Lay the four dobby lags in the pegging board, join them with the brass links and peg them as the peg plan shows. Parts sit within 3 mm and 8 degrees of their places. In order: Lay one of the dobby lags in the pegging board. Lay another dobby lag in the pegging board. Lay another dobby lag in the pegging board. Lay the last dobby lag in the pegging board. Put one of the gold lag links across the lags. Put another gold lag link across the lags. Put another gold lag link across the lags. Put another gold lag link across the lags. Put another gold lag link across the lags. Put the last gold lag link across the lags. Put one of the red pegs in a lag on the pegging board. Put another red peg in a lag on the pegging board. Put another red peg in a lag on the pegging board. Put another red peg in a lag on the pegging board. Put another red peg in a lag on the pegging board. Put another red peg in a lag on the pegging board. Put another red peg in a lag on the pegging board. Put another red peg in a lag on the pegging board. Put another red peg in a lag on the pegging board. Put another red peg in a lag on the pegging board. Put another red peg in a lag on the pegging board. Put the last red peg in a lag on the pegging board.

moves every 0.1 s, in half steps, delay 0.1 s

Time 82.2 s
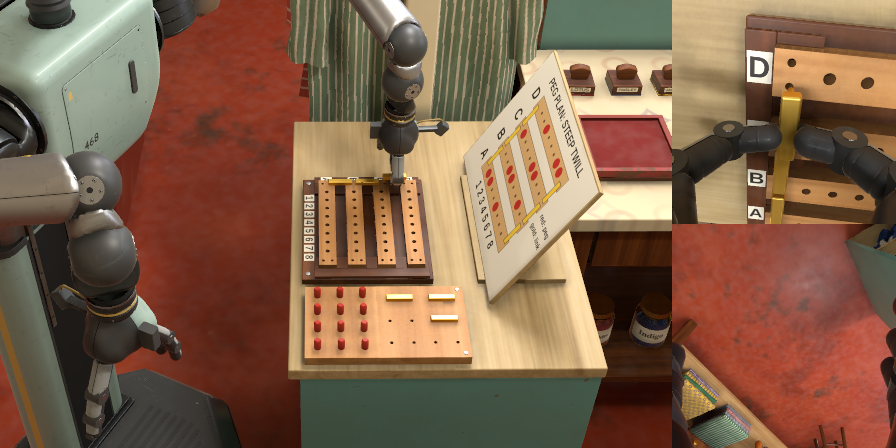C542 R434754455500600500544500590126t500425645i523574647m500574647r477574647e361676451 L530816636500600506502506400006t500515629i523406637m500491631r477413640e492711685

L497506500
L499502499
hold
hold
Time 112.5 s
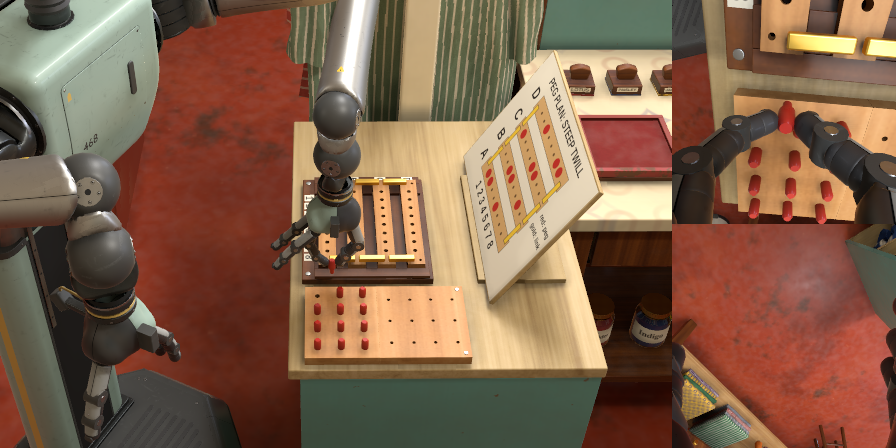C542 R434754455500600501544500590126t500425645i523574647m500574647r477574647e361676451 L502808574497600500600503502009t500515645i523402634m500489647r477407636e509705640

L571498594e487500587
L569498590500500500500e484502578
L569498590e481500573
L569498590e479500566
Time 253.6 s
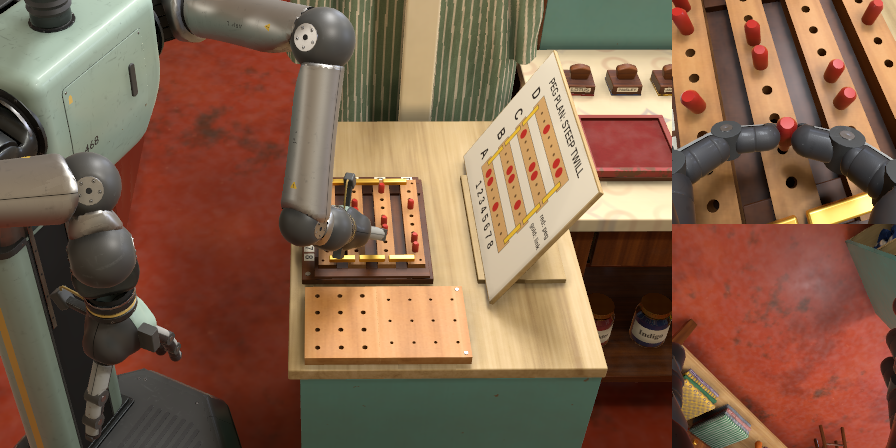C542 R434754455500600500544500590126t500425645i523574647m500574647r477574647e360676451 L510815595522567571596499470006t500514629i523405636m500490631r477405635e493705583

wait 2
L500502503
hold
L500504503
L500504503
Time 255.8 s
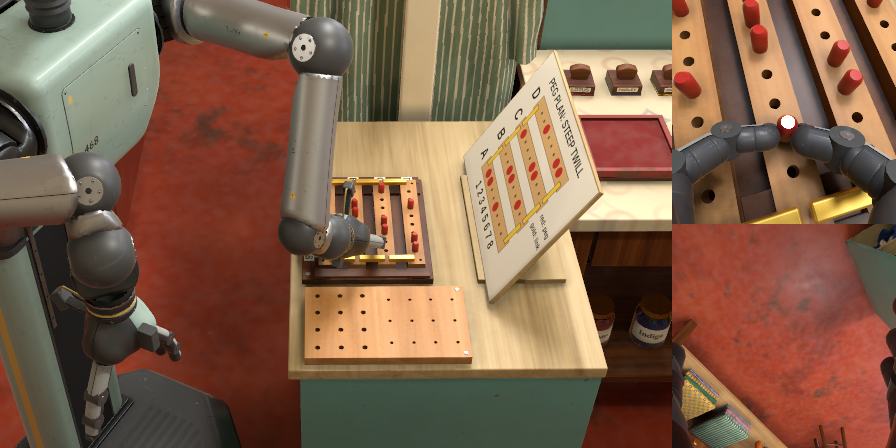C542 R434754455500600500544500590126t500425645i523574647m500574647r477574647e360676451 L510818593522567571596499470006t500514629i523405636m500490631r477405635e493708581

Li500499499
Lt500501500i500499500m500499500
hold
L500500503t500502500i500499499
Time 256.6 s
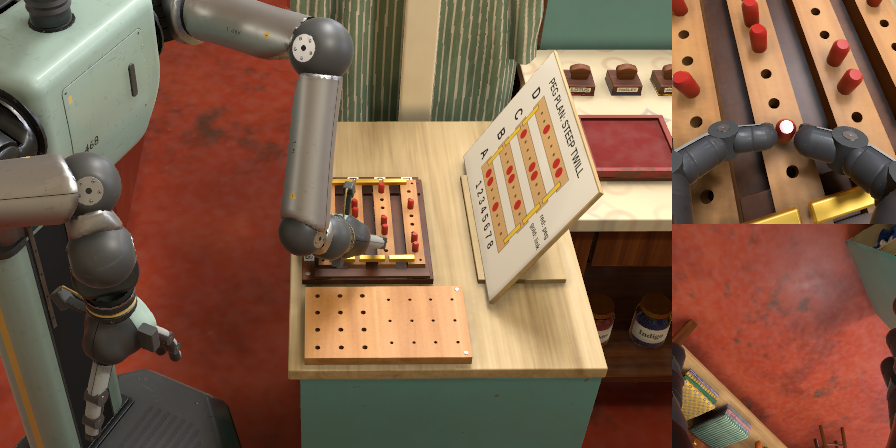C542 R434754455500600500544500590126t500425645i523574647m500574647r477574647e360676451 L510818593522567571596499470011t500516629i523405635m500487631r477404635e493708581

Li500494495r500495496
Lr500496497
hold
Lt500501500
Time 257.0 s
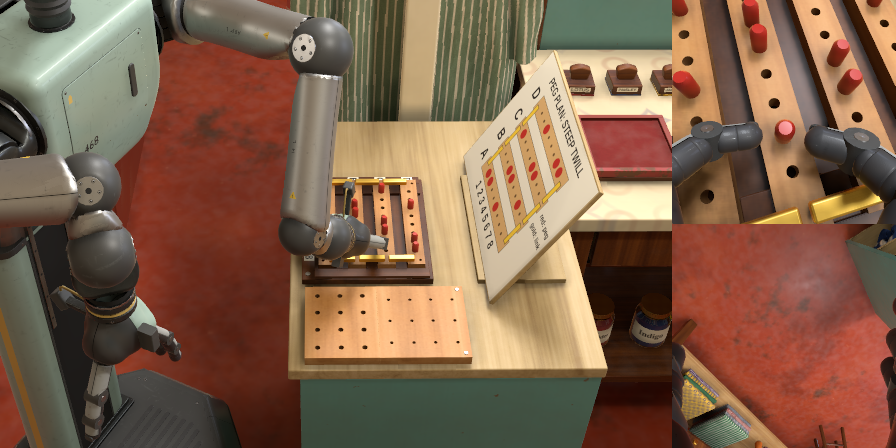C542 R434754455500600500544500590126t500425645i523574647m500574647r477574647e360676451 L510818593522567571596499470026t500522629i523398630m500479631r477397629e493708581

Li500499499
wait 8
L499494501
L499474501
L499454504
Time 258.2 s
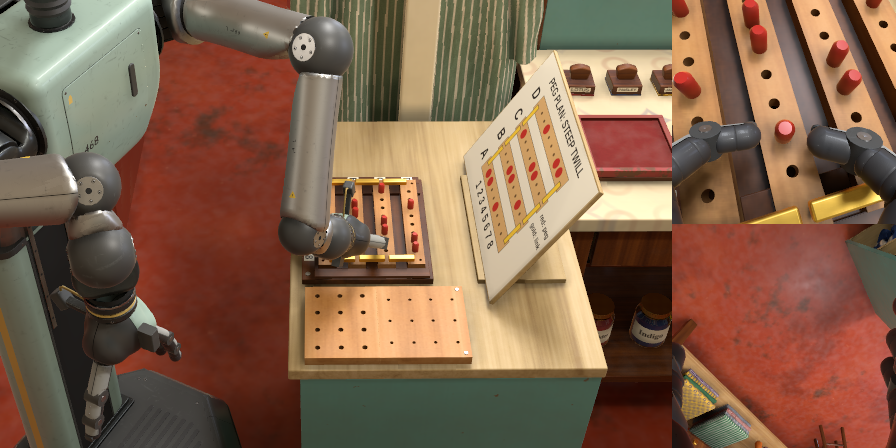C542 R434754455500600500544500590126t500425645i523574647m500574647r477574647e360676451 L510816593522567571596499470026t500523629i523398629m500479631r477397629e493706582

L499448504e492452503
L499456504e487460496
L499472501
hold
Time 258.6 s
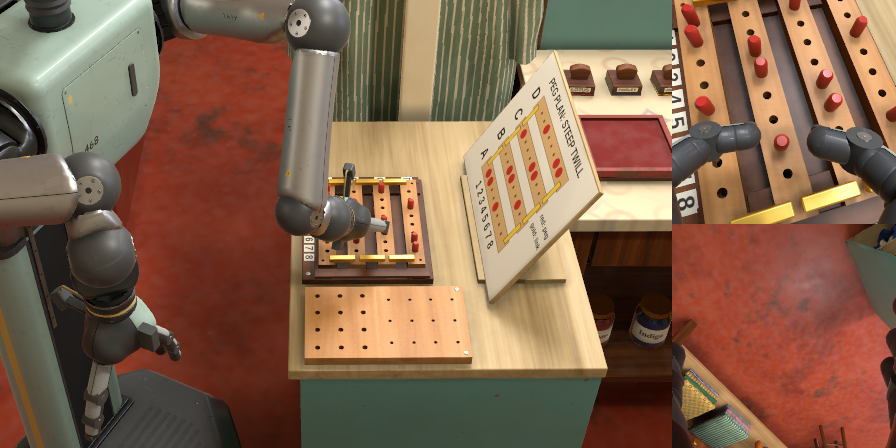C542 R434754455500600500544500590126t500425645i523574647m500574647r477574647e360676451 L509807593523567571595499470026t500523629i523398629m500479631r477397629e491697583

hold
hold
hold
L492490529485494505500t500502500m500499500
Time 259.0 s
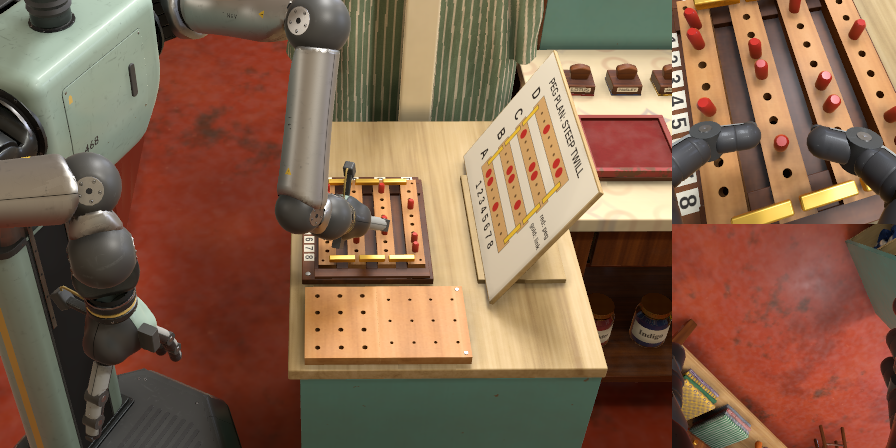C542 R434754455500600500544500590126t500425645i523574647m500574647r477574647e361676451 L510807593522567571596499470026t500523629i523398629m500479631r477397629e491698583

L486482553471488508500t500505500m500495500
L482478571459484511500t500509501m500492500
L477476580454482511500t500509501m500492500
L477474574455482510500t500506501
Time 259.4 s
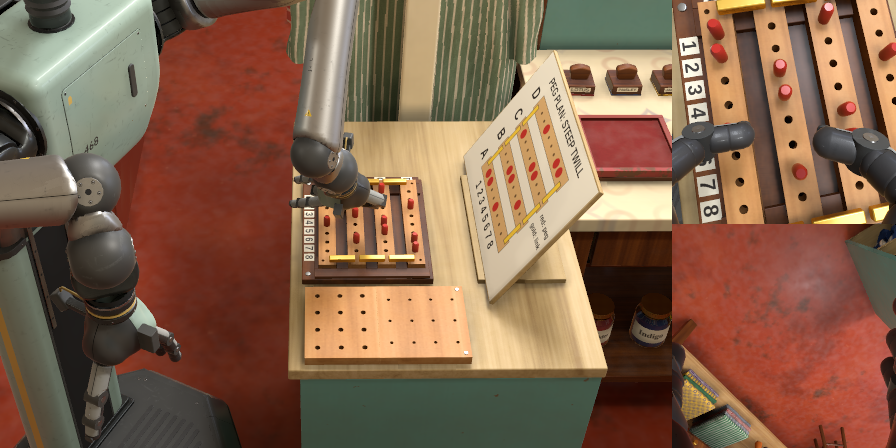C542 R434754455500600500544500590126t500425645i523574647m500574647r477574647e360676451 L506803606511585552598499481039t500529630i523398629m500472631r477397629e501684615

L477476566459484508500t500503500e494458676
L478480559463486507500e481482672
L480482553466486504500e474516679
L483484553469488504500e463544682
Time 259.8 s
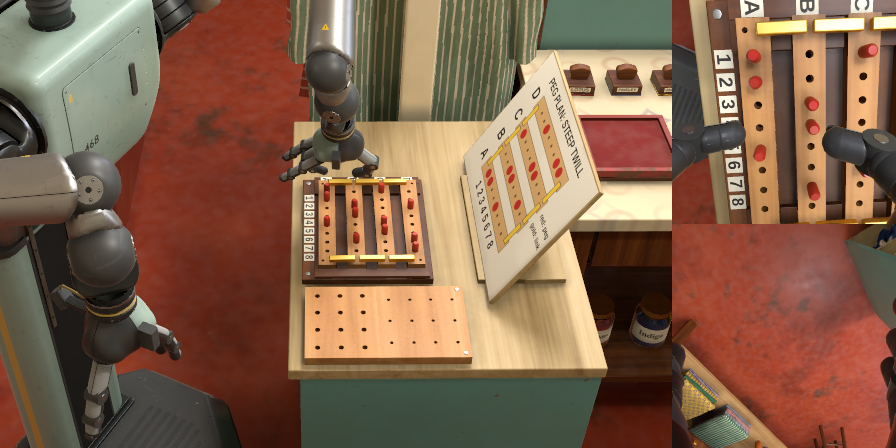C542 R434754455500600501544500590126t500425645i523574647m500574647r477574647e360676451 L501798619502597525600499493044t500532629i523398629m500470631r477397629e497680656

L485486554470488502500e447566676
L485486551472488501500e431582666
L484488546473490502500e422598641
L485492530480492501500e438584592
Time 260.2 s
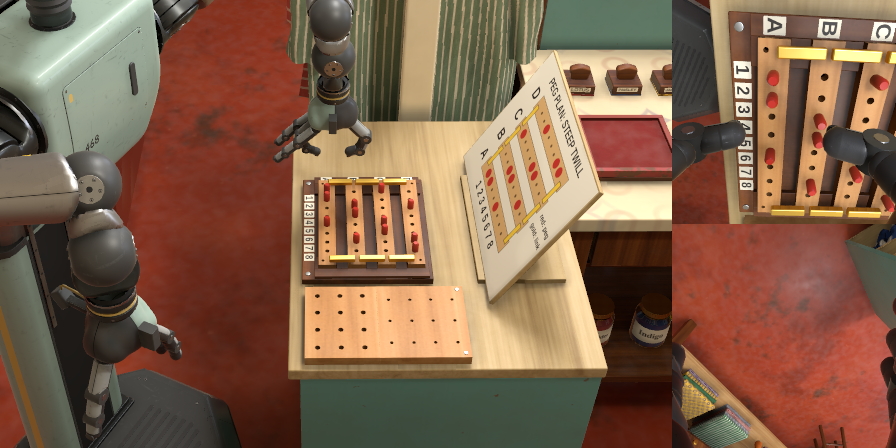C542 R434754455500600500544500590126t500425645i523574647m500574647r477574647e361676451 L498795629500600503600500501044t500532629i523398629m500470631r477397629e481698693

L492496512
hold
hold
hold
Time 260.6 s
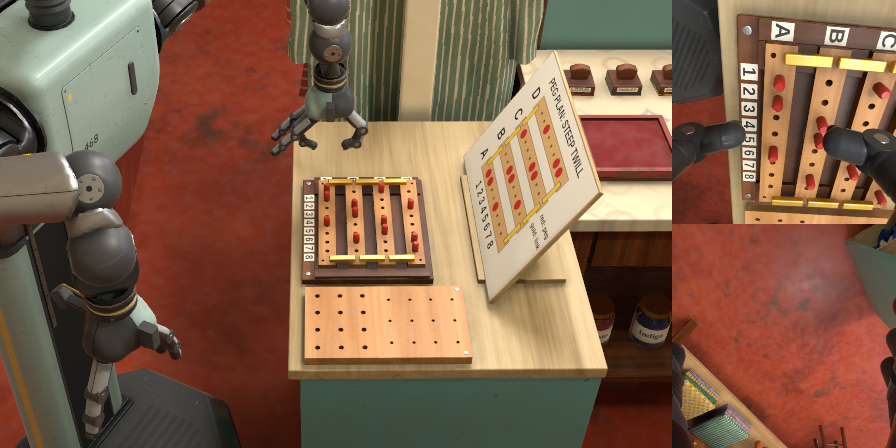C542 R434754455500600500544500590126t500425645i523574647m500574647r477574647e361676451 L497795630500600500600500503044t500532629i523398629m500470631r477397629e478703698

hold
hold
L496498502
hold
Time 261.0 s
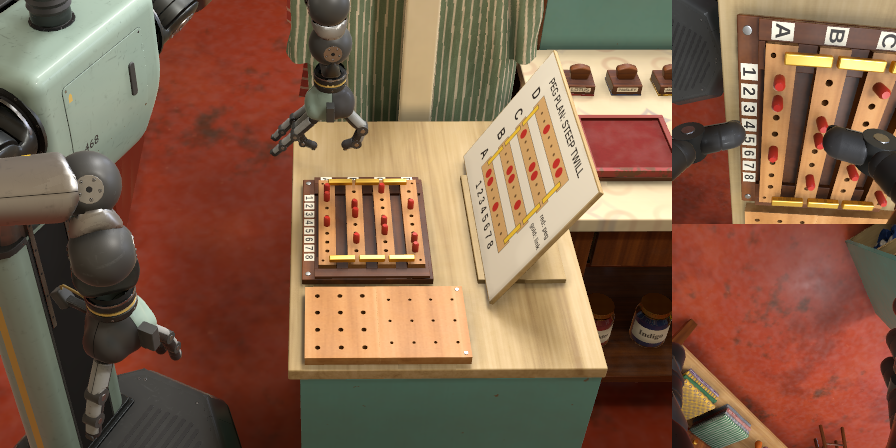C542 R434754455500600500544500590126t500425645i523574647m500574647r477574647e361676451 L497795631500600500600500503044t500532629i523398629m500470631r477397629e478703698

hold
hold
hold
hold
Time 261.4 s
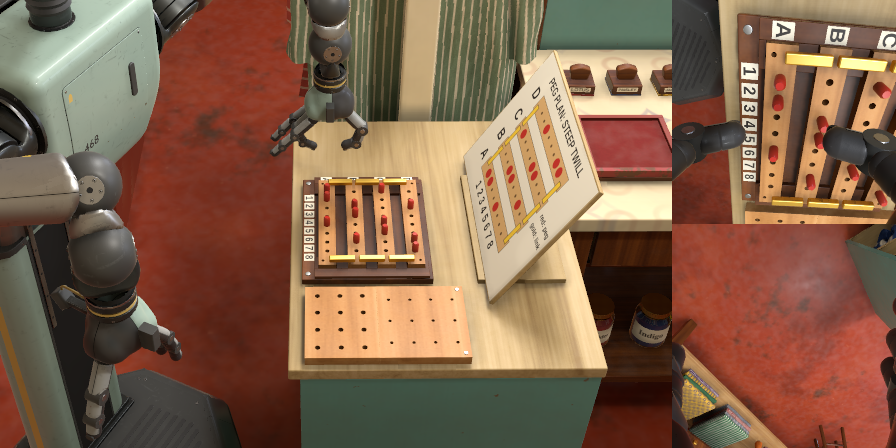C542 R434754455500600500544500590126t500425645i523574647m500574647r477574647e361676451 L497795630500600500600500503044t500532629i523398629m500470631r477397629e478703698

hold
hold
hold
hold
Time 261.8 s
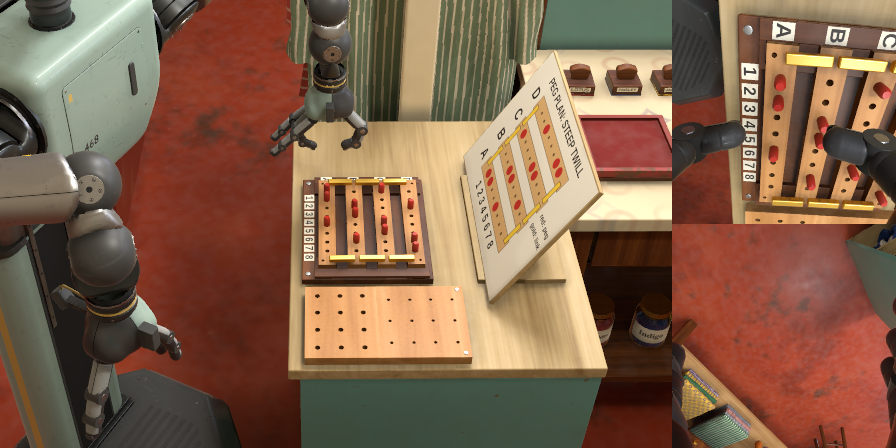C542 R434754455500600500544500590126t500425645i523574647m500574647r477574647e361676451 L497795630500600500600500503044t500532629i523398629m500470631r477397629e478703698

hold
hold
hold
hold
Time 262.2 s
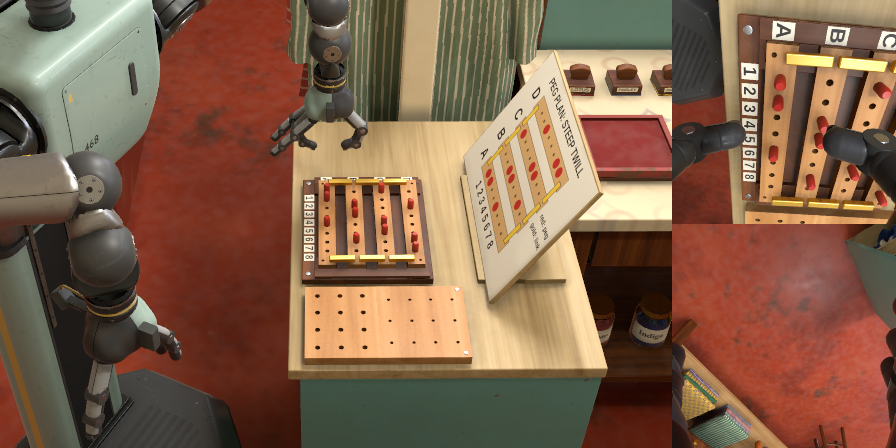C542 R434754455500600500544500590126t500425645i523574647m500574647r477574647e361676451 L497795630500600500600500503044t500532629i523398629m500470631r477397629e478703698

done
